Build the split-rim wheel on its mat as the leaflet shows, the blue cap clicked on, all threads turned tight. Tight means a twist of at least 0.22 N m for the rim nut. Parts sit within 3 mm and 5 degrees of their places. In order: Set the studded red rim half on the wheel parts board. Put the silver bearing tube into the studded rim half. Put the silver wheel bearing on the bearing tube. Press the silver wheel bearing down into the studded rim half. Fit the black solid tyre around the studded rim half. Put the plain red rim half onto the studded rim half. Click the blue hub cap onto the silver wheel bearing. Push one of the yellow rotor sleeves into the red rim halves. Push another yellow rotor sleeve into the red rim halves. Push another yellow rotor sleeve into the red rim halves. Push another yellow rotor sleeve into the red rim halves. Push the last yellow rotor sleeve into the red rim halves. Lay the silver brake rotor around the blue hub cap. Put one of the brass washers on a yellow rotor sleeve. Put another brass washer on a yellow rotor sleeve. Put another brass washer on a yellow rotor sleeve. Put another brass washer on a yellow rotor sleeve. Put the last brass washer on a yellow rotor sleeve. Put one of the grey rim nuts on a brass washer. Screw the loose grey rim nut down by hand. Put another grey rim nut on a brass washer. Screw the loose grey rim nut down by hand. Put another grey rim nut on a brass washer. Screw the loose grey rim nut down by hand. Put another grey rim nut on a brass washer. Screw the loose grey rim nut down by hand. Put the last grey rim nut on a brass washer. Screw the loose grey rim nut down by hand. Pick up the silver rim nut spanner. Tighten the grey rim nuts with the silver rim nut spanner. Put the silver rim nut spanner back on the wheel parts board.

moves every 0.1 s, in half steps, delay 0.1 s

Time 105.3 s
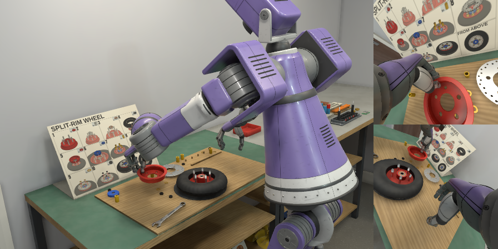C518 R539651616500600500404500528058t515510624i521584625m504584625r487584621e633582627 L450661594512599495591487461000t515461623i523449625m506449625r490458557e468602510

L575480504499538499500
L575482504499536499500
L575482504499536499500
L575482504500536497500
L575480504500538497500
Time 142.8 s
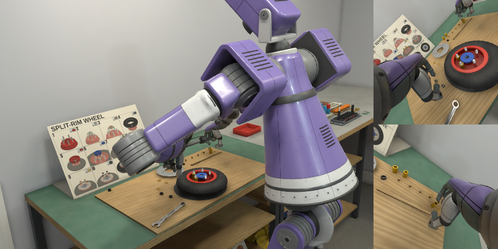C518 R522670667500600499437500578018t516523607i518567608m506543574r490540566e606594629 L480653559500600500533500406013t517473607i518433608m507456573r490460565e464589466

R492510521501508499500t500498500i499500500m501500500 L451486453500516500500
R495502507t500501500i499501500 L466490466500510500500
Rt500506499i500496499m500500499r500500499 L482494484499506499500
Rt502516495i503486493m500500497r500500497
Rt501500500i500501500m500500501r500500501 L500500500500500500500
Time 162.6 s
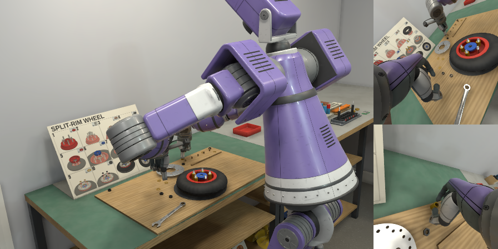C518 R488676655500600500502500600009t517530606i518564608m507544574r490541566e556603607 L473651552500600500524500403013t517473607i517433608m507456574r490460566e465580457

Rt500502500i500495500
hold
Rt499502500
Rt500501499i500498499
Rt501504497i501496497m500500497r500500497
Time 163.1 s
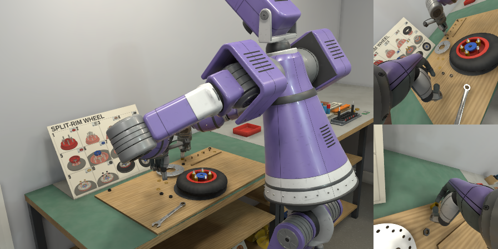C518 R488676655500600500502500600004t517532607i518559608m507544574r490541566e556603607 L473651552500600500524500403013t517473607i517433608m507456574r490460566e465580457

Rt501506496i501493496
R500496500m500500497r500500497
R500482500t500506498i501492497m500500497r500500497
R502466496500496500500m500500497r500500497
R505464482500486500500m500500497r500500497
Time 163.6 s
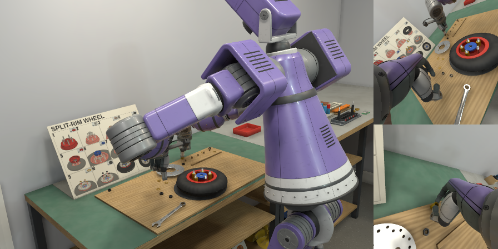C518 R488673655500600500501500600003t518533606i518559608m507544570r490541562e558603609 L473651552500600500524500403013t517473607i517433608m507456574r490460566e465580457

R510474466500474500500m500500497r500500497
R513484458500466500500
R515488454500464500500m500500497r500501497
R515490451497462500500e554504526
R513490450497462500500m500500497
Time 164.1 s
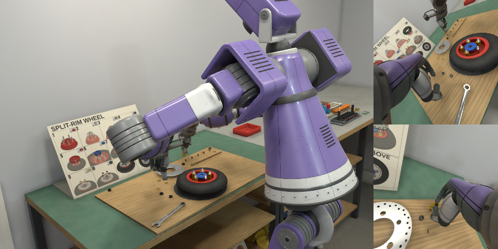C518 R491667645500600501475499597003t518533606i518558608m507544565r490541557e574606617 L473651552500600500524500403013t517473607i517433608m507456574r490460566e465580457

R515490451500462500500m500501498r500501499
R515492451500462500500
R515490451500462500500
R512490451497462500500
R515492451499462499500
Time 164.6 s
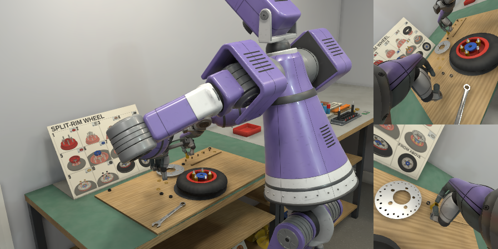C518 R495665632500600501443499582003t518533606i518558608m507545563r490542556e585606621 L473651552500600500524500403013t517473607i517433608m507456574r490460566e465580457

R515492451500462500500e531488515
R515490451500462500500
R513490452497462500500
R513492452497462500500
R515490451500462500500
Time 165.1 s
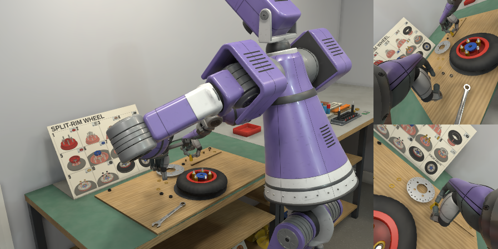C518 R498662619500600500418500558003t518533606i518558608m507545563r490542556e592603624 L473651552500600500524500403013t517473607i517433608m507456574r490460566e465580457

R515488451500460500500
R515490451499462499500
R513490452499462499500
R513490450500462500500e508482512
R515490451500462500500
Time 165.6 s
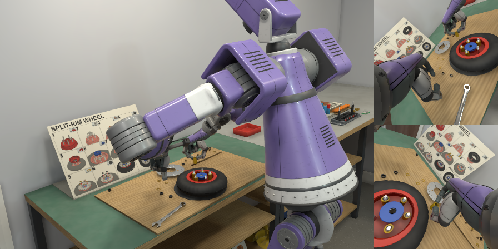C518 R502660606500600500403500525003t518533606i518558608m507545563r490542556e596600627 L473651552500600500524500403013t517473607i517433608m507456574r490460566e465580457

R515492451499462499500
R515490451497462500500
R515490451499462501500
R515490451500462500500
R513490452499462499500
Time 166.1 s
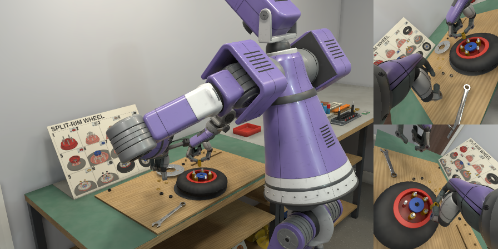C518 R506657593500600500400500490003t518533606i518558608m507545563r490542556e597596629 L473651552500600500524500403013t517473607i517433608m507456574r490460566e465580457

R513490450499460499500
R513490452500462500500
R515494454500464500500e483482508
R513498461499470499500
R507512475499480499500
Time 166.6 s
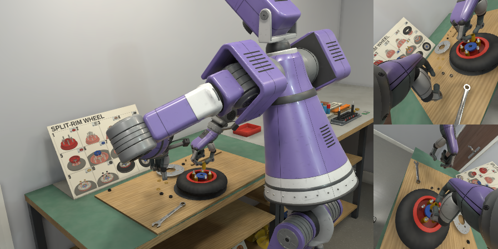C518 R510655580500600501410500457003t518533606i518558608m507545563r490542556e593592631 L473651552500600500524500403013t517473607i517433608m507456574r490460566e465580457

R502526487
R502522496500498500500
hold
hold
R500504500
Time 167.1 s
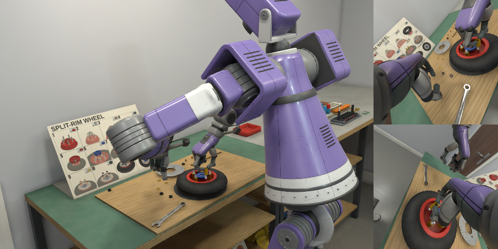C518 R511659578500600500412500452003t518533606i518558608m507545563r490542556e592593630 L473651552500600500524500403013t517473607i517433608m507456574r490460566e465580457

R497508500t501506497i502492495r499501500
R497514500
R500520500
R501526499
R500530500
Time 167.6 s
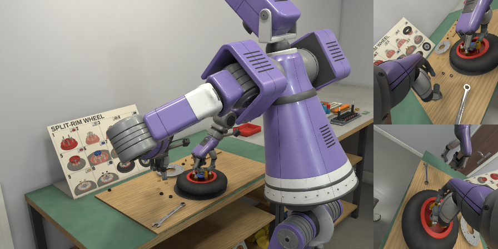C518 R510662578500600500412500452003t518533606i519558608m507545563r489543556e592595629 L473651552500600500524500403013t517473607i517433608m507456574r490460566e465580457

R500528500
R500522500
R501512499
hold
hold
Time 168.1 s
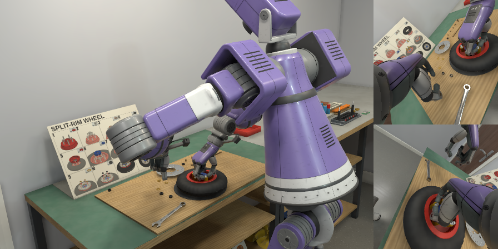C518 R510668578500600500412500452003t518533606i519558608m507545563r489543556e592598628 L473651552500600500524500403013t517473607i517433608m507456574r490460566e465580457

Rt501505498i501494497
R500500500t500502499i500498499
Rt500499500i500501500
Rt500498500
Rt500497500i500502500
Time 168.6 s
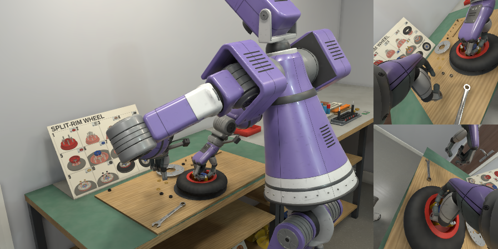C518 R510668578500600500412500452004t518533606i519559608m507545563r489543556e592598628 L473651552500600500524500403013t517473607i517433608m507456574r490460566e465580457

Rt500497500i500502500
Rt499495500i499507500m500499502r500499501
Rt500497500m500499505r500499505
Rt500498500m500498507
Rm500499507r501499505
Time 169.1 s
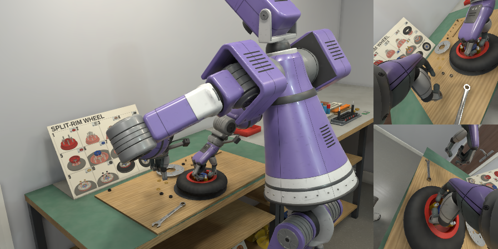C518 R510668578500600500412500452013t518527606i518566608m507544566r489542559e592598628 L473651552500600500524500403013t517473607i517433608m507456574r490460566e465580457

R500498500m499500506r501499505
R500482500i499500499
R496464504t499500500m500500503r500499503
R479464522500508500500r500499502
R460476542500518500500m500500501
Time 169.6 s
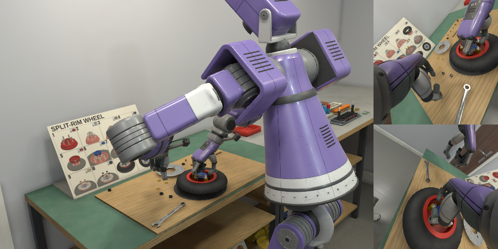C518 R510663578500600500412500452013t518527606i517567608m506543574r490541565e591595629 L473651552500600500524500403013t517473607i517433608m507456574r490460566e465580457

R441496560500526500500
R429510574500530500500e465498494
R425516578500532500500e458500493
R425516578500532500500e455504487
R425516578501532501500e453508481
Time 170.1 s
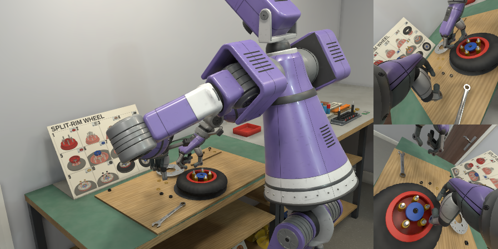C518 R493663596501600500403501476013t517527606i517567607m506543574r490540566e582595627 L473651552500600500524500403013t517473607i517433608m507456574r490460566e465580457

R423514579501534501500e447506478
R425518578501534501500 L500502500
R425518575501532501500
R426516573501530501500
R434516567501528501500
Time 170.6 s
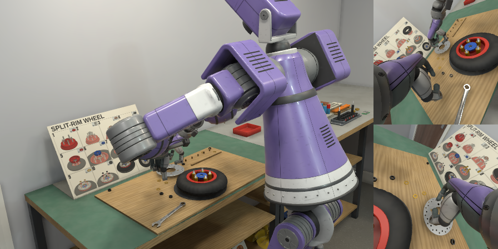C518 R473668616501600499400501505013t517527606i517567607m506543574r490540566e566597619 L473651552500600500524500403013t517473607i517433608m507456574r490460566e465580457

R454524548501520501500
R475530526503512500500
R491524511
hold
hold
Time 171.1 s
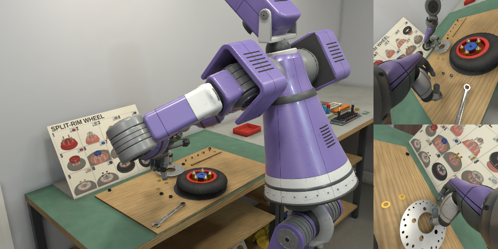C518 R465673625501600500402501518013t517527606i517567607m506543574r490540566e557598612 L473651552500600500524500403013t517473607i517433608m507456574r490460566e465580457

hold
Rt499494500i499506500
Rt498489501i499510500
hold
Rt500495500
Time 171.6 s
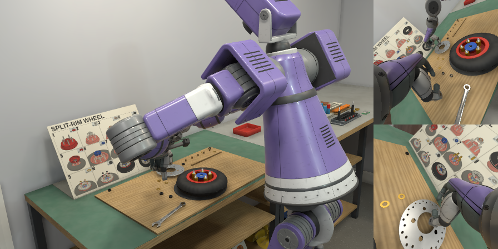C518 R465673625500600500402500518024t516520607i516574608m506543574r490540566e557598612 L473651552500600500524500403013t517473607i517433608m507456574r490460566e465580457

hold
Ri500501500
R500506500
R500518500
R500524500
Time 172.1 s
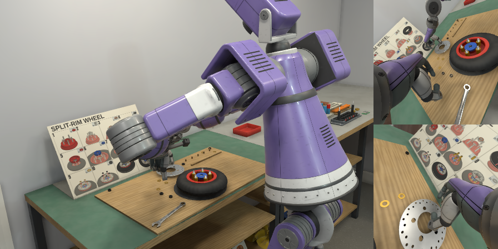C518 R465675625500600500402500518028t516517607i516577607m506543574r490540566e557599611 L473651552500600500524500403013t517473607i517433608m507456574r490460566e465580457

R500522500
R500516500
hold
hold
hold
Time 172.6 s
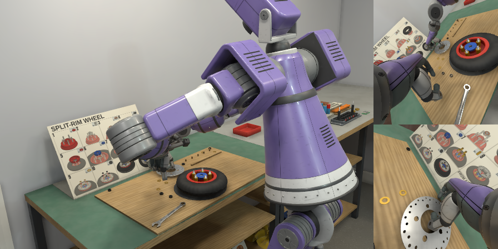C518 R465678625500600500402500518028t516517607i516577607m506543574r490540566e555600609 L473651552500600500524500403013t517473607i517433608m507456574r490460566e465580457

Rt500506500i500495500
Rt501511500i501489500
Rt500502500i500498500
Rt501504499i501496499m500500498r500500498
Rt500497499m500500499r499500500
Rt500502499i501492498m500500498r500500498
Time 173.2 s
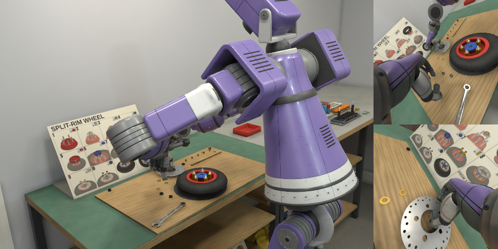C518 R465678625500600500402500518019t517523606i517571607m506543573r490540565e555600609 L473651552500600500524500403013t517473607i517433608m507456574r490460566e465580457

Rt500507498i501489497m500500497r500500497
Rt500509497i501490496
R500492500t501511497i502488496m500500497r500500497
R500478500t501512496i502487495m500500497r500500497
R500458497m500500497
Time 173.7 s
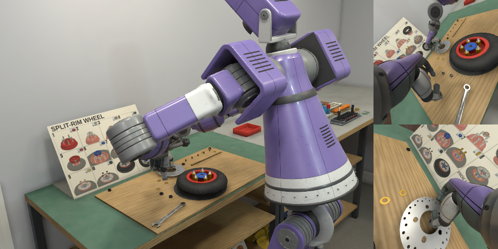C518 R465676625500600500402500518019t517522608i517568608m506543569r490540561e556599611 L473651552500600500524500403013t517473607i517433608m507456574r490460566e465580457

R505440493m500500497r500501497e525472539
R518436475499494501500e538470547
R536438453500488500500m500500497r500501497
R554454434499484499500
R561474422499482499500
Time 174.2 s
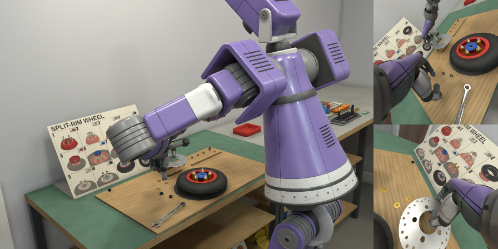C518 R471661616500600501401500511019t517522608i517568608m506543565r490541557e567594622 L473651552500600500524500403013t517473607i517433608m507456574r490460566e465580457

R566488418499480499500m500501498r500501499
R564494416499480499500
R566494415499480499500e542506513
R563494418499480499500e535504511
R560496423499482499500e530506505
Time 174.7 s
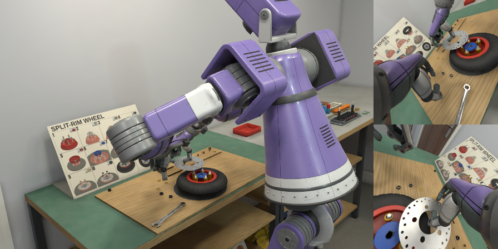C518 R488659594499600501400499493019t517522608i517568608m506544563r490542556e580596626 L473651552500600500524500403013t517473607i517433608m507456574r490460566e465580457

R554502431499484499500e524510502
R539508448499486499500e517510498
R519522474e507514493
R506522492e502510493
hold
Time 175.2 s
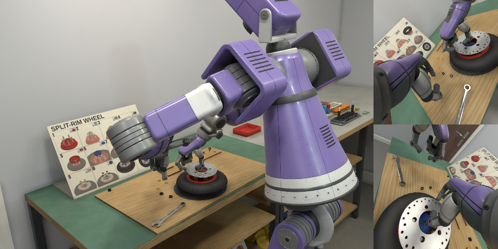C518 R497662583500600500401500485019t517522608i517568608m506544563r490542556e584599625 L473651552500600500524500403013t517473607i517433608m507456574r490460566e465580457

hold
hold
R500500500497498497500
R499500501495498494500t499513494m500501500r500501500
R496498501492498491500
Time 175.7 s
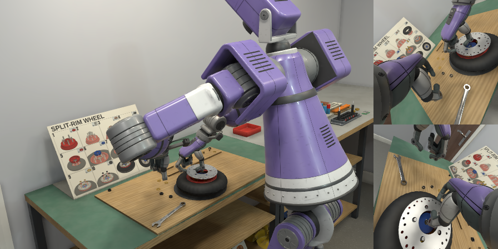C518 R497663583502600498401502484019t517522608i517568608m506545563r490543556e584598625 L473651552500600500524500403013t517473607i517433608m507456574r490460566e465580457

R496498501492498491500
R499504501
R501512499
R501516499
R500518500
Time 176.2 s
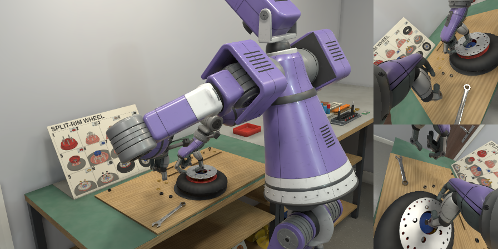C518 R497664583506600494402505483020t517522608i517569608m506545563r490543556e582598625 L473651552500600500524500403013t517473607i517433608m507456574r490460566e465580457

hold
hold
hold
R500500500t500506498i501493498
Rt499500500i500499500
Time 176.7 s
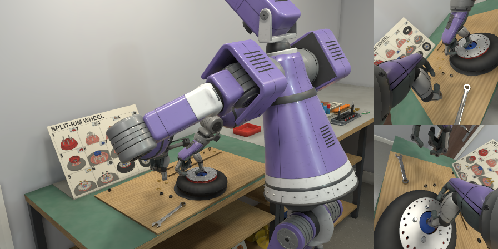C518 R497666583506600495402505483020t517522608i517569608m506545563r490543556e582599625 L473651552500600500524500403013t517473607i517433608m507456574r490460566e465580457

Rt500499500i500501500
Rt500497500i500504500m500500501
Rt499492500i499510500m500499505r500498504
Rt499494500m500500506r500497506
Rt500497499m500500506r500497507
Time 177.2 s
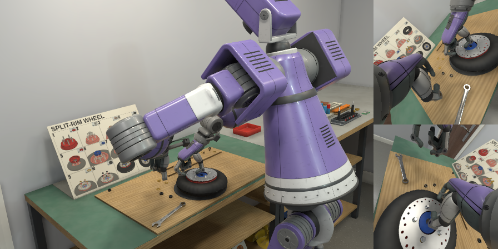C518 R497666583506600495402505483028t516517607i516576608m506545567r490541559e582599625 L473651552500600500524500403013t517473607i517433608m507456574r490460566e465580457

Rm500500505r500499506
R499490501m500499505r500500504
R499472501
R481470512501504501500r500500501
R451488526503510503500
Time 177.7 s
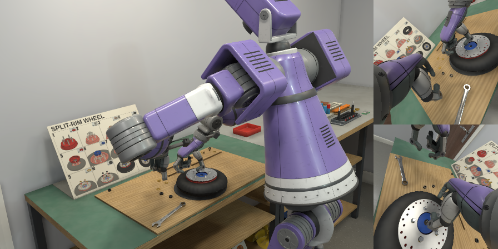C518 R495662584505600495401504484029t516517607i516577608m506544573r490540565e581597626 L473651552500600500524500403013t517473607i517433608m507456574r490460566e465580457

R425508539504516504500m500500501e451500482
R415520546505518506500e442506475
R419532545507518505500e445512469
R428544540507516505500e448520461
R449546528505512506500e462520465
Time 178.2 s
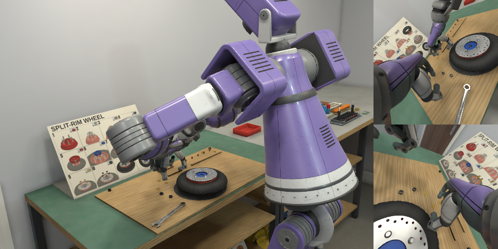C518 R475668595502600499400502499029t516517607i516577608m506544574r490540566e567599619 L473651552500600500524500403013t517473607i517433608m507456574r490460566e465580457

R474544516
R491536505
R499516501501502501500
hold
R501500499500500500500
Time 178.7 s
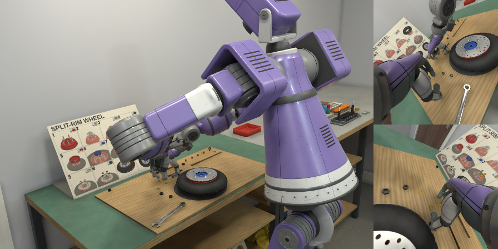C518 R471675597500600500400500502029t516517607i516577608m506544574r490540566e564602615 L473651552500600500524500403013t517473607i517433608m507456574r490460566e465580457

hold
Rt500499500
R500500500t501505500i501494500
Ri501490500
Ri500495500
Rt500503500i500495500
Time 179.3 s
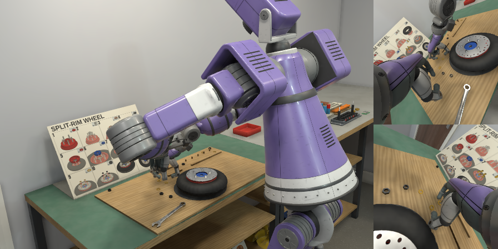C518 R471675597500600500400500502021t517521607i517570608m506544574r490540566e564602615 L473651552500600500524500403013t517473607i517433608m507456574r490460566e465580457

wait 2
Rt500503500
hold
Rt500503500
Rt500501499i500496499m500500499
R500506500i500499500m500499500
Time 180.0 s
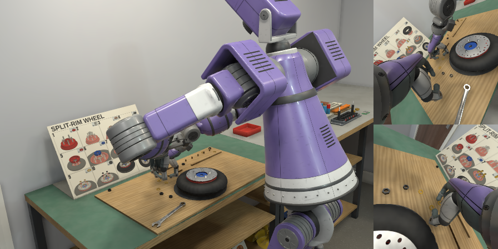C518 R471675597500600500400500502014t517526607i517568608m506544574r490540566e564602615 L473651552500600500524500403013t517473607i517433608m507456574r490460566e465580457

R500518500t501500500
R500526500m500500501
R500524500i500501500
R500518500
hold
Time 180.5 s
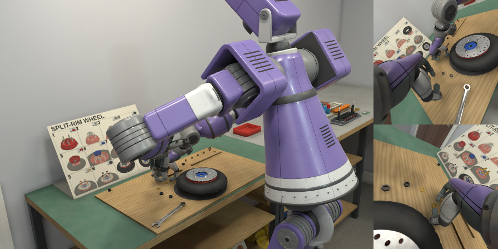C518 R471679597500600500400500502013t518527606i517567608m506543575r490540566e564604612 L473651552500600500524500403013t517473607i517433608m507456574r490460566e465580457

hold
hold
Rt500505500i501495500
hold
Ri501495500
Rt500502500i500495500
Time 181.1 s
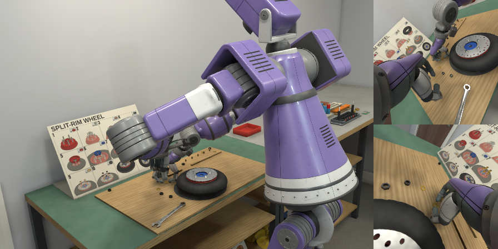C518 R471680597500600500400500502007t518531607i518562608m506544575r490540566e564604612 L473651552500600500524500403013t517473607i517433608m507456574r490460566e465580457

Ri500495500
Rt500502500i500495500
Rt500503500i501495500
Rt500504500i501495500
Rt500501498i500498498m500500499
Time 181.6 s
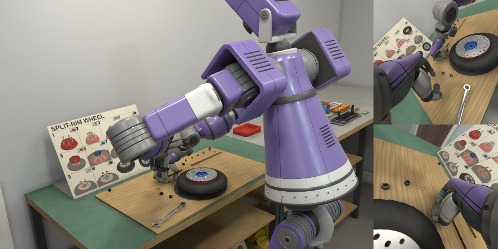C518 R471680597500600500400500502003t518533608i519557609m506544575r490540566e564604612 L473651552500600500524500403013t517473607i517433608m507456574r490460566e465580457

Rt500503497i500496497m500500497r500500497
R500496500
R500484500t500505498i501495498m500500497r500500497
R503466500m500500497r500500497
R507450499
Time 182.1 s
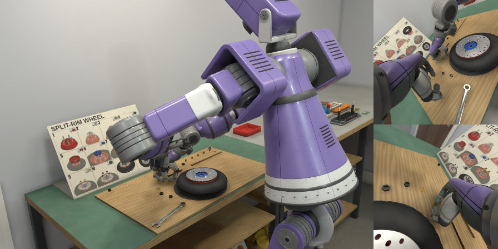C518 R472677597500600500400500502003t517533607i518558609m506544571r490540562e565603614 L473651552500600500524500403013t517473607i517433608m507456574r490460566e465580457

R523438492m500500497r500500497
R547436486
R570442479m500500497r500501498e559482543
R587456474e571486538
R592472473m500500497r500501499
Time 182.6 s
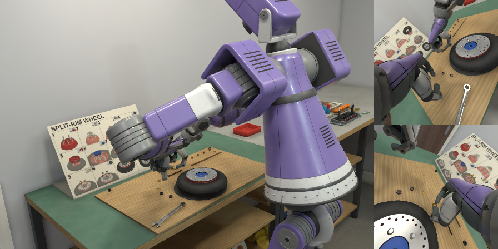C518 R485661593499600500400499502003t517533607i518558609m506544567r490541559e577599623 L473651552500600500524500403013t517473607i517433608m507456574r490460566e465580457

R587482474
R567498479m500501498r500501499
R536518489
R513522496
R503514497
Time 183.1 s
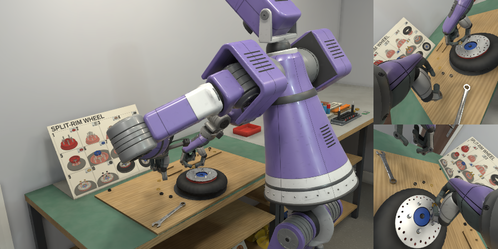C518 R500662589500600500400500502003t517533607i518558609m506545564r490542557e589601625 L473651552500600500524500403013t517473607i517433608m507456574r490460566e465580457

hold
hold
hold
R497504503
R496508504
R499510501
